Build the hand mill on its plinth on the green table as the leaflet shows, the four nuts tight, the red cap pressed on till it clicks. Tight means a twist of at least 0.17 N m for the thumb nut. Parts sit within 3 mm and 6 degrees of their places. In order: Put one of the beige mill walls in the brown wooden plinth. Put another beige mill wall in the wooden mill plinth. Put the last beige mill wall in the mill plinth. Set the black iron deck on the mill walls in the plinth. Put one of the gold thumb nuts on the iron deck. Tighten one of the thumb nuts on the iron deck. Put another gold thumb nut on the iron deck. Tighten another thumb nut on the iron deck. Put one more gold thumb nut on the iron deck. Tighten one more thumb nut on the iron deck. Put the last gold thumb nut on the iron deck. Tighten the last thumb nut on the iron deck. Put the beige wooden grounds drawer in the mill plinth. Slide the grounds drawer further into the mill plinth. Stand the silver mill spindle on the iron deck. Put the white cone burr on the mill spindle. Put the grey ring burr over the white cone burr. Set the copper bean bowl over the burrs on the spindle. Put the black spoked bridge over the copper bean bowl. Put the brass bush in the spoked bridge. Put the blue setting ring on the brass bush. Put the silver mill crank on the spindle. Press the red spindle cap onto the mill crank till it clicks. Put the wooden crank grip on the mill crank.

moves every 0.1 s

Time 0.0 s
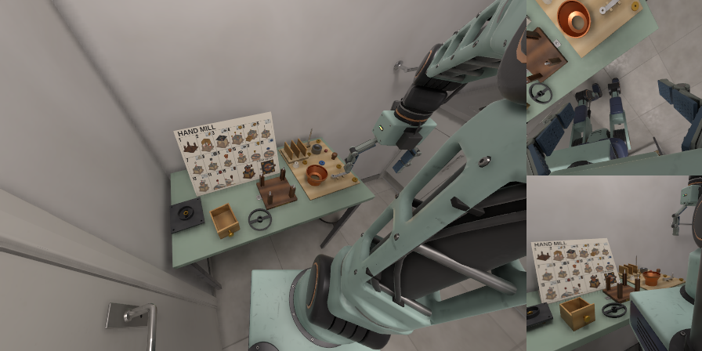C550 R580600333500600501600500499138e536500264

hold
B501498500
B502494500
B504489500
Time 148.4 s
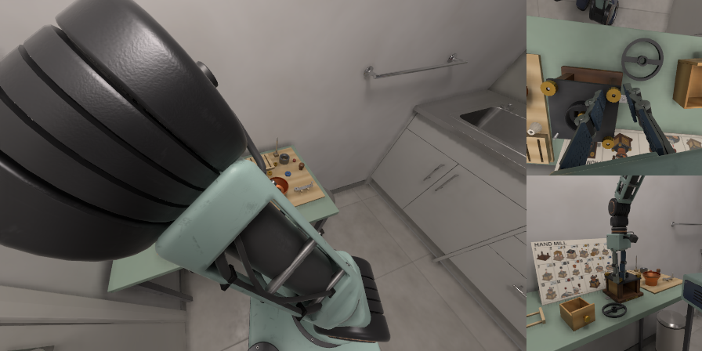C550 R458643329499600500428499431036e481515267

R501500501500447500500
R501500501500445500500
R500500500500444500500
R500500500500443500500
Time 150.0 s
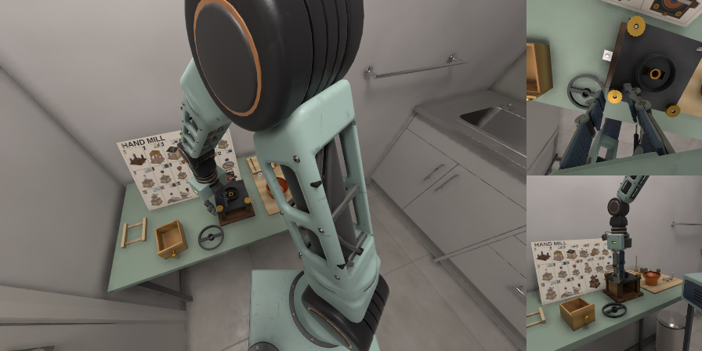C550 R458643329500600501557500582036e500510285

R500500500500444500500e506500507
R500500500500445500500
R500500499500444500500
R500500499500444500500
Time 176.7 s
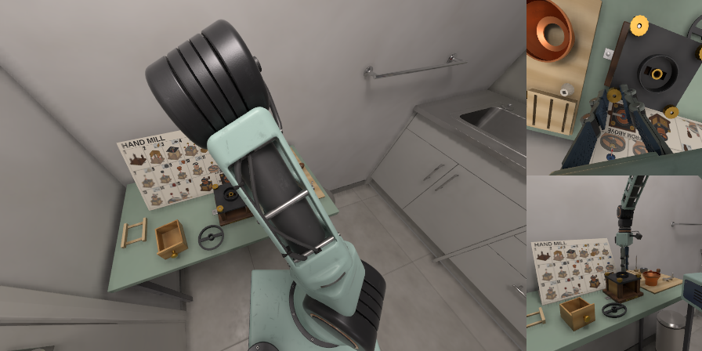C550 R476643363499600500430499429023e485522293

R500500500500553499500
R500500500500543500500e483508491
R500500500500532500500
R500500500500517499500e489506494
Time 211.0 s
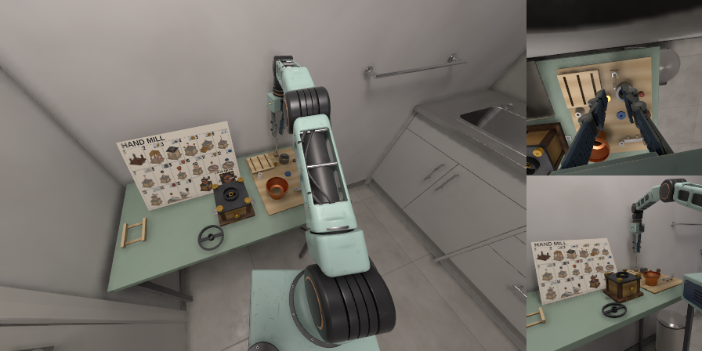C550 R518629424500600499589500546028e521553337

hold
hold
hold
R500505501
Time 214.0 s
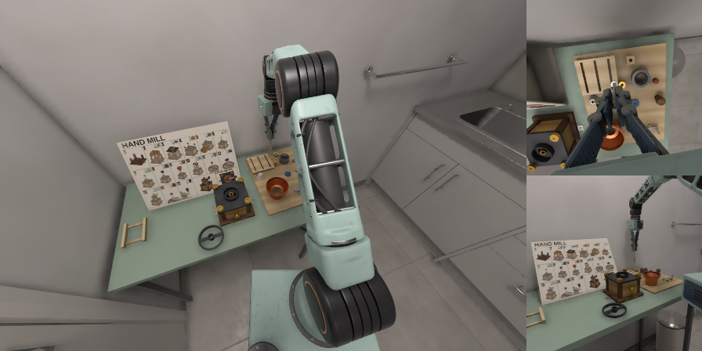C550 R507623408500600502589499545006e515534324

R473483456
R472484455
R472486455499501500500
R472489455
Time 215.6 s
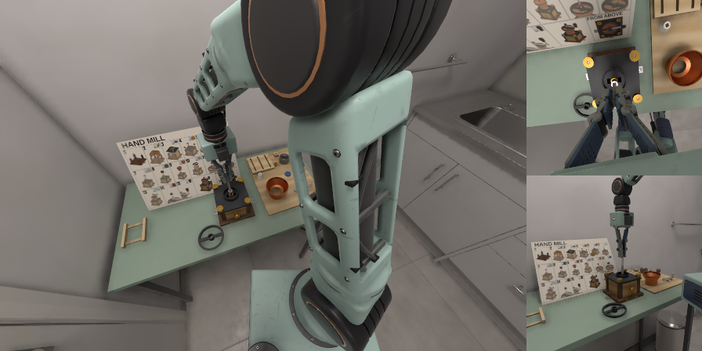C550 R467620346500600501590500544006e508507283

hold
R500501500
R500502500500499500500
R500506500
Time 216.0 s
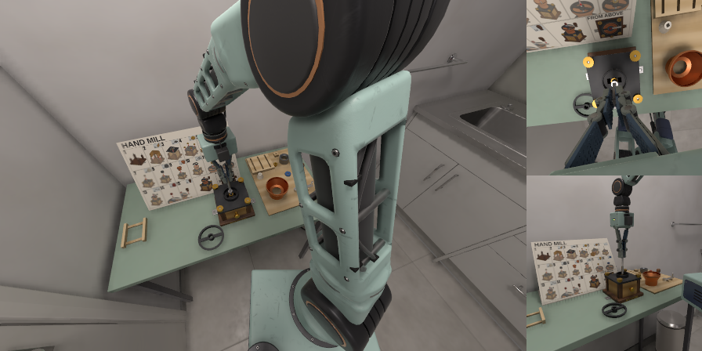C550 R467621346500600501590500544006e508507283

R500508500
R500507500
hold
R500500500
hold
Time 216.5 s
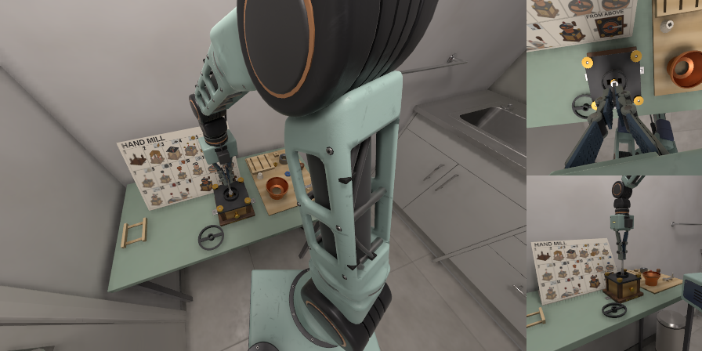C550 R467623346500600501590500544006e507507284

R500500500
R500504500
R500508500
R500507500
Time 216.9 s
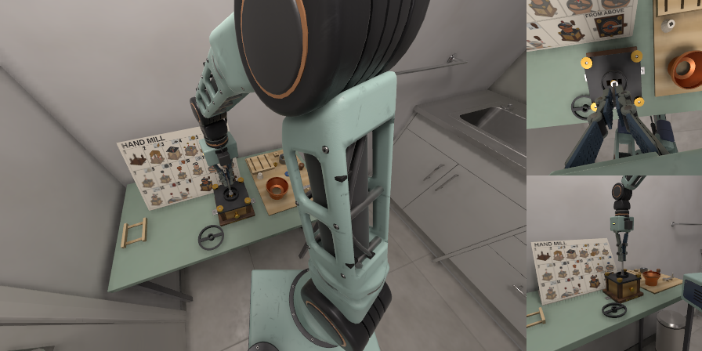C550 R467626346500600501590500544006e507508285

R500502500500500500514
hold
hold
hold
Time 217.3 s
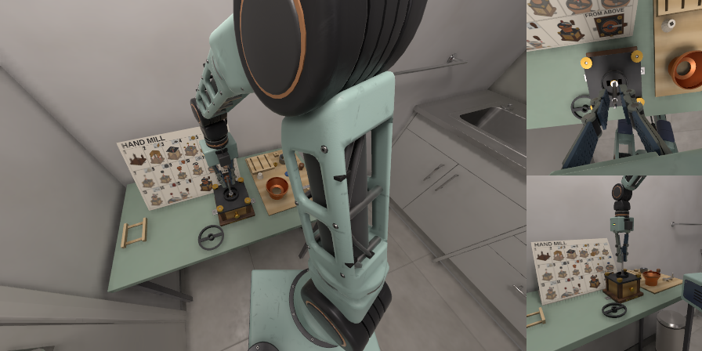C550 R467626346500600501590500544020e507508285

R500499500
R500493500
R500484500
R500472501
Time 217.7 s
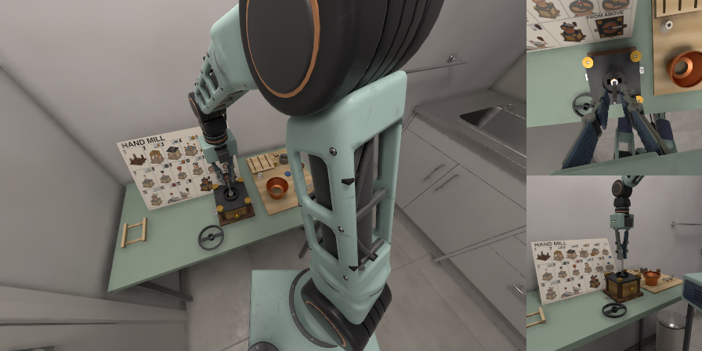C550 R467621346500600501590500544020e508507283

R502464503500501500500
R506467508500502500500
R511477515500503500525
R516494524499504500500
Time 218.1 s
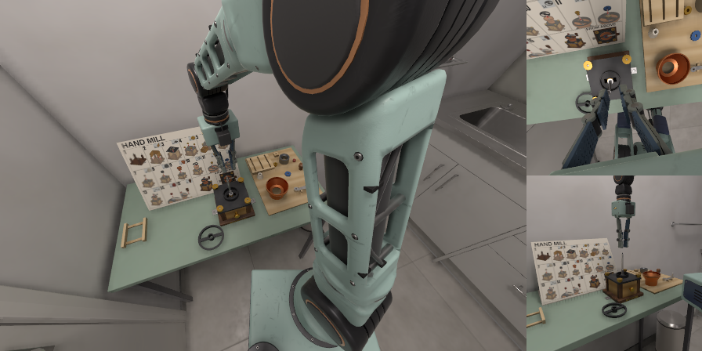C550 R470609351499600502591500541023e512505281

R520510530499505500500
R523524533500506499500
R523531533500507500500
R521535531500506500500e490515527
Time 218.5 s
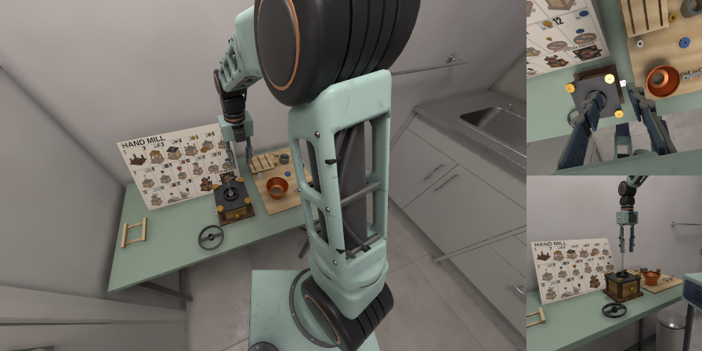C550 R480619364500600500595500533045e509509291

R521536530501506500500
R520538528501505500500
R519539527501505500500
R519541526501505500500
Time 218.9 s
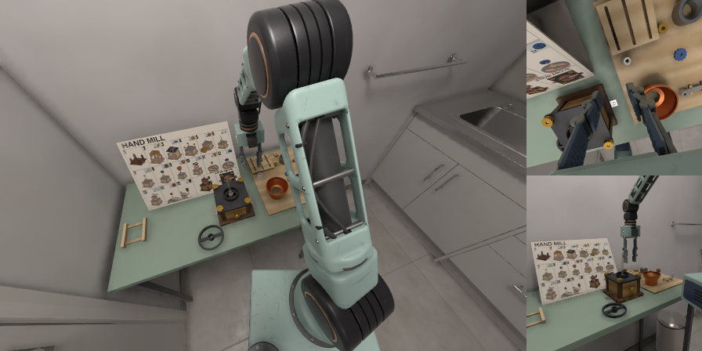C550 R488636376500600500597500525045e506518304

R517541525501505500500
R516540522501504500500
R514537519501503500500
R509529513501502500500
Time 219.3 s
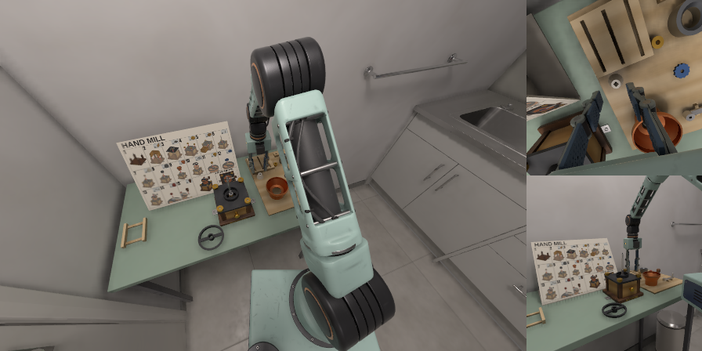C550 R495651385500600500598500520045e506528316

R504519507501502500500
R501509503
R501503501
hold
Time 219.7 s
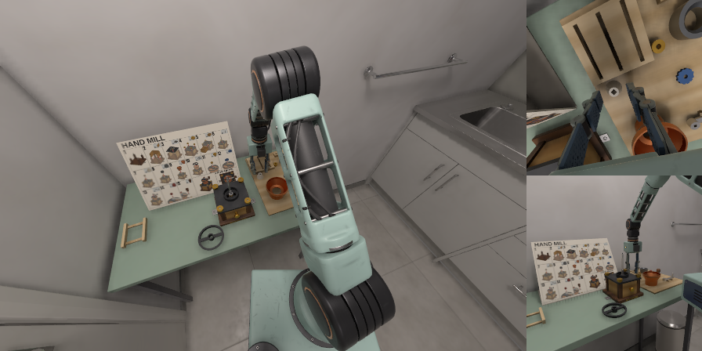C550 R496656387500600501598500518045e506531319

hold
R499506500500499500500
R499513499500498501500
R500517499500498501500
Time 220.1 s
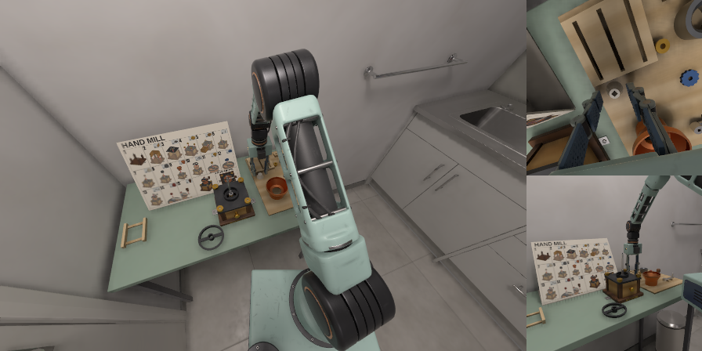C550 R496659387500600501598500520045e506532320

R501515500500498500500
R500510500
R500503500
hold
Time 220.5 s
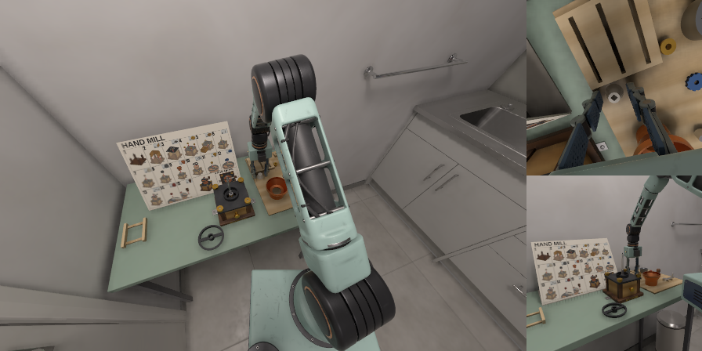C550 R496663387500600501598500521045e506535322

hold
hold
R500500500500500500482
hold
hold
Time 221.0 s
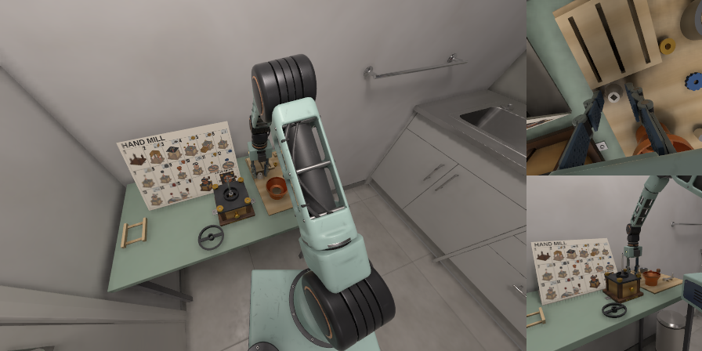C550 R496663387500600501598500521041e506535322

hold
R500500500500500500497
hold
hold
R500500500500500500496
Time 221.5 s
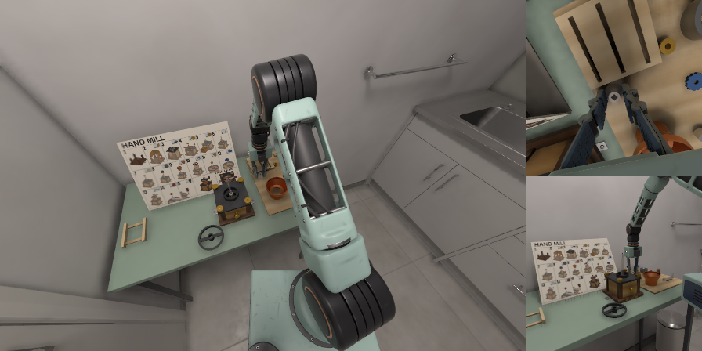C550 R496663387500600501598500521028e506535322

R500500500500500500508
hold
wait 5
R500499500
hold
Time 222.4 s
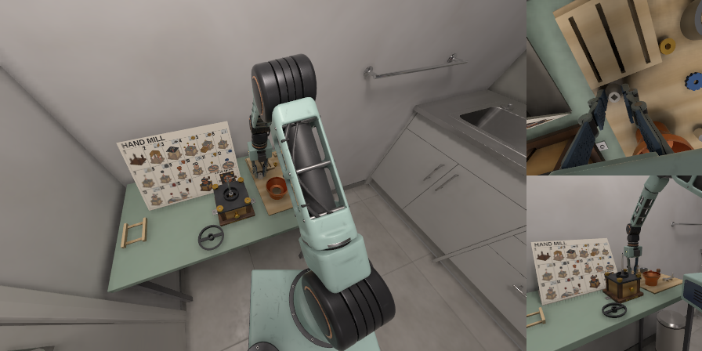C550 R496663387500600501598500521028e506535322

R500498500
R500497500
R500491500
R499483499500499500500
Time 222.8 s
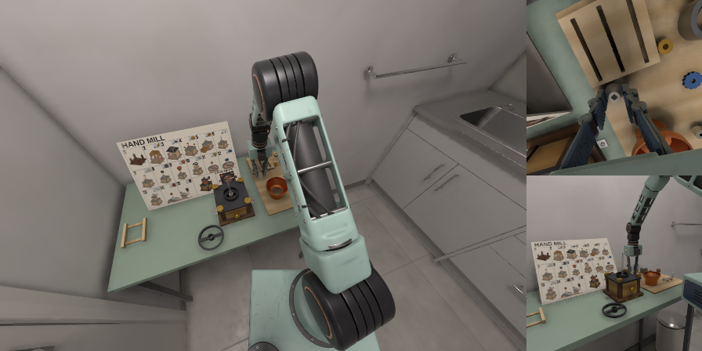C550 R496660386500600501598500522028e506533321

R497470496500497500500
R495461492500495500500
R492455488500492500500
R489453484500488500500
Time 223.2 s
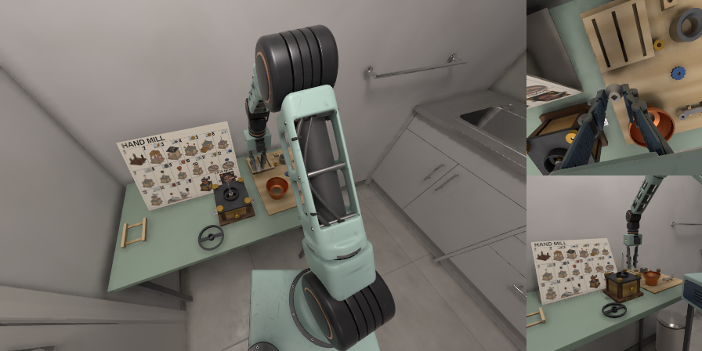C550 R493643383499600502595500531028e508524313

R486455479499484499500
R483457476499481499500
R481459472499479500500
R479461469499476500500
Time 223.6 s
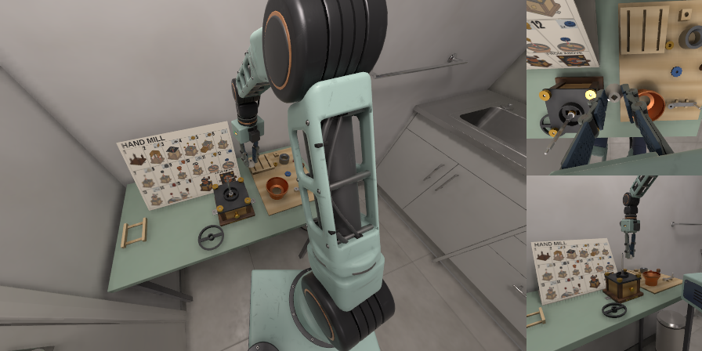C550 R486624371499600502582500557028e511514300

R478465468499475499500
R476468467499474499500
R474472464499471500500
R474476463499471500500
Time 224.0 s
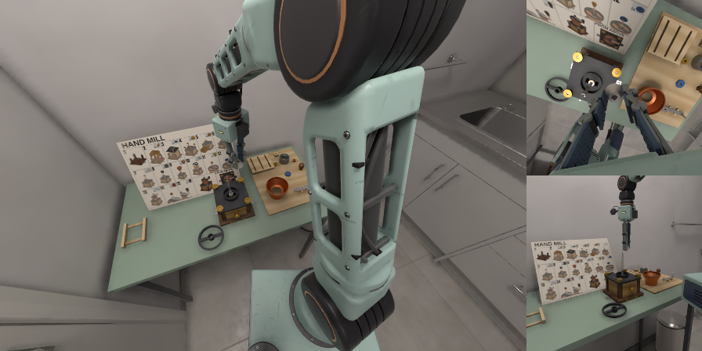C550 R476613359500600501557499582028e514507288

R476485465499473500500
R479494470500478500500
R486503480500485500500
R492508489499492500500
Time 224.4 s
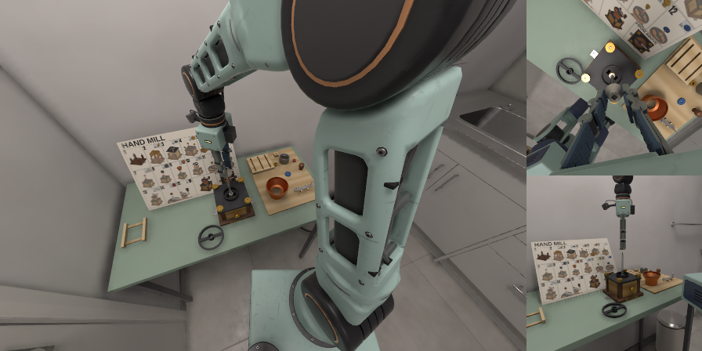C550 R467610346500600501526499597028e515505281

R497508496
hold
hold
hold
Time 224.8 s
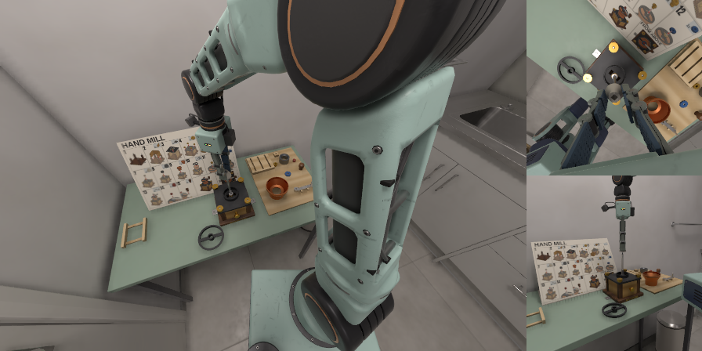C550 R467611345500600501524500597028e514505282

R500501501500500501500
R500503501500500502500
R500506500
R500508500
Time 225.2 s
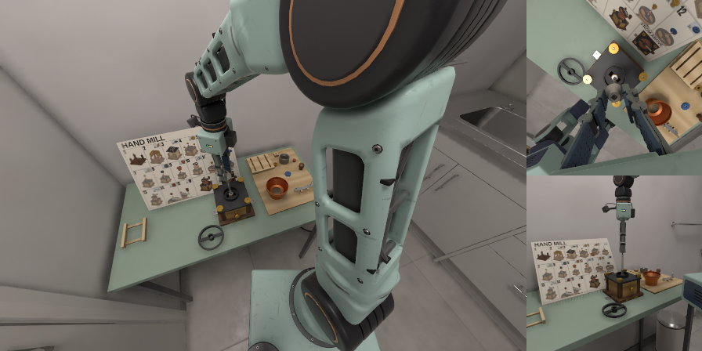C550 R467613345498600501525500597028e514505282

R500510500
R500510500
hold
hold
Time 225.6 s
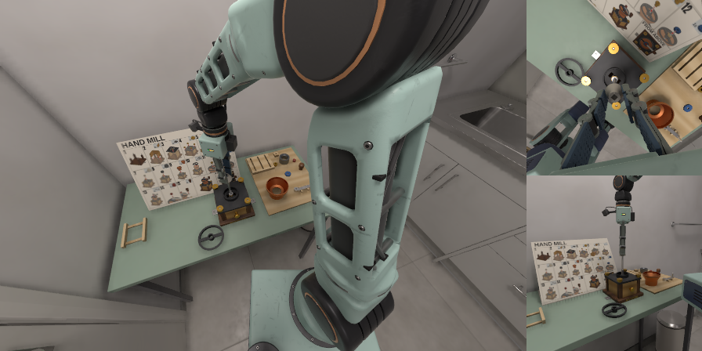C550 R467616345498600500525500597028e514505283

hold
R500500500
R500500500500502500500
R500501500500510500500
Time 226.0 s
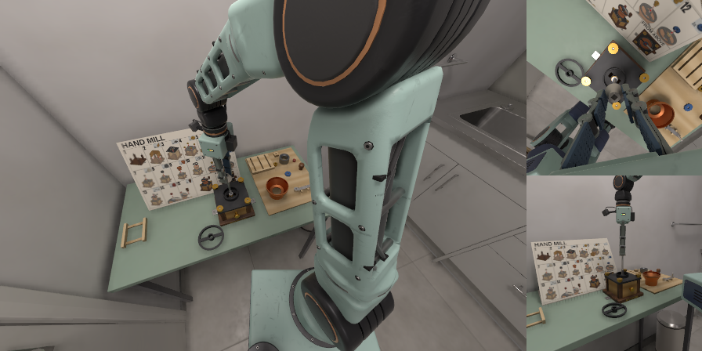C550 R467616345498600501528500596028e514505283

R500501500500521500500
R500501500500532500500
R500501501500540500500
R500502500500539501500
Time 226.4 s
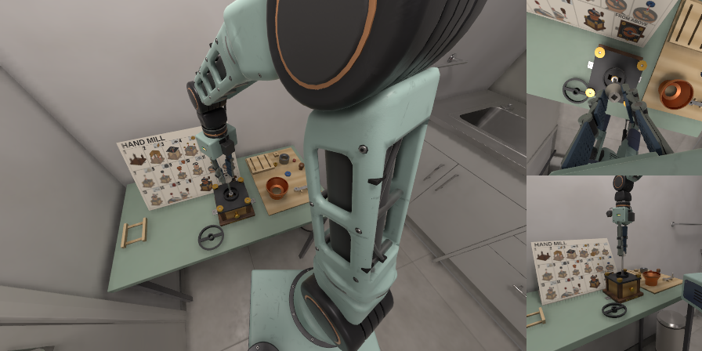C550 R467617346498600501564500577028e512505282

R501503500500535501500
R500505500500521500500e494501498
R500508500500508500500
R500507500
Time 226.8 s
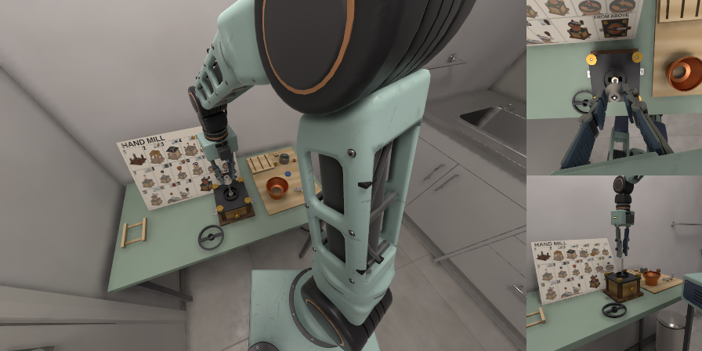C550 R467619346498600502586501551028e511506282

hold
hold
hold
R500503501500508500500
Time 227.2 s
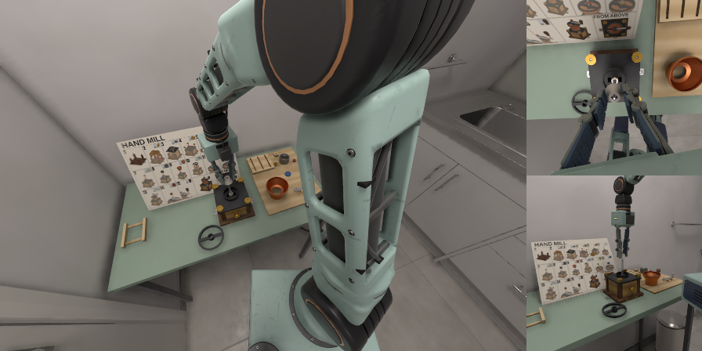C550 R467620346498600502587501550028e510506282

R500508501500518500500
R500513500500528500500
R500516500500535500500
R500518500500538500500
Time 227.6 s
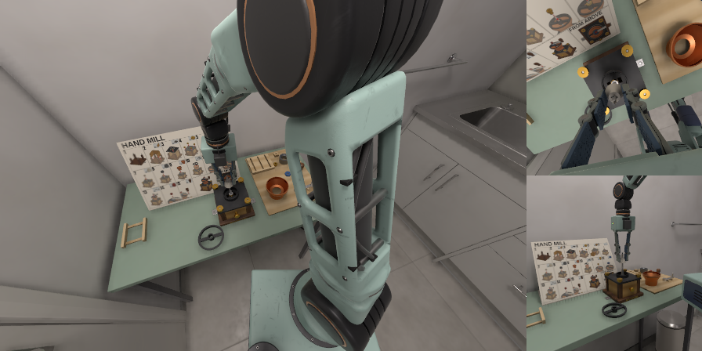C550 R467626346499600502600501507028e508507283

R500519500500537500500
R500518500500526500500
R500517500500513500500
R501515500
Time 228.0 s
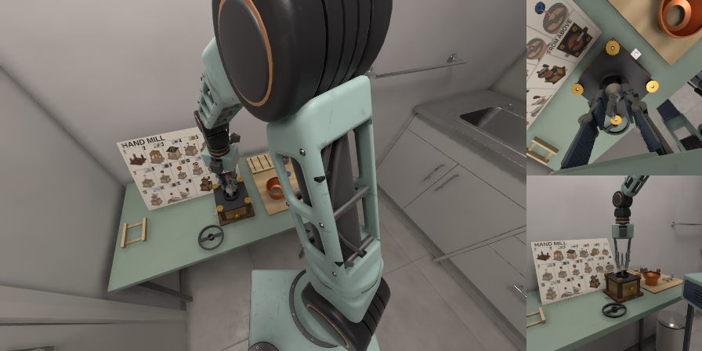C550 R467633346500600502597501475028e503509286

R500511500
R500506500
R500502500
hold
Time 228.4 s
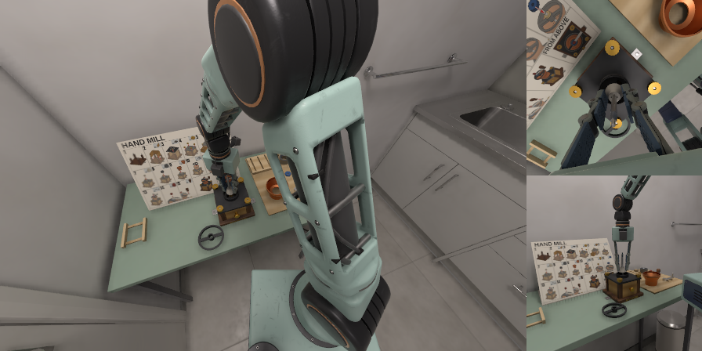C550 R467636346500600502597501475028e502510287

hold
hold
R500503500
R500507500
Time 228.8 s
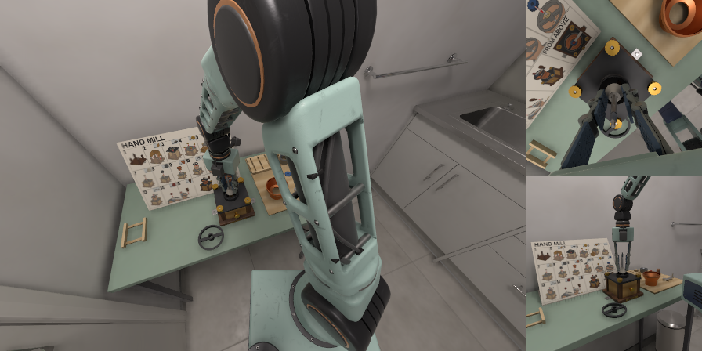C550 R467636346500600503597501475028e502510287

R500510500
R500509500
hold
R500501501500500500513
